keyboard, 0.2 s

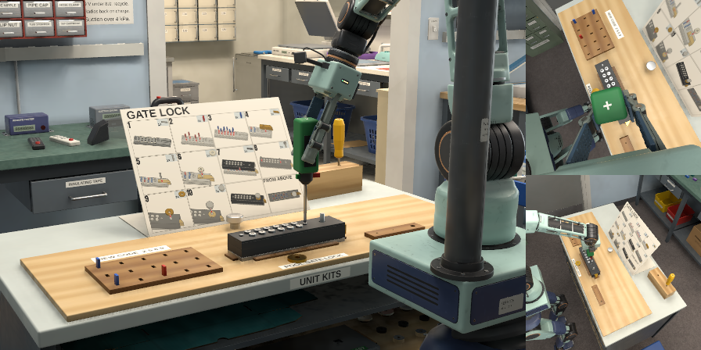R 86 303 1507, -37 92 -14, -35 0 93, 41. Base. Camera 1395, 0 23 97, 100 0 0

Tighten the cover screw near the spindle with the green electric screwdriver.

> x10
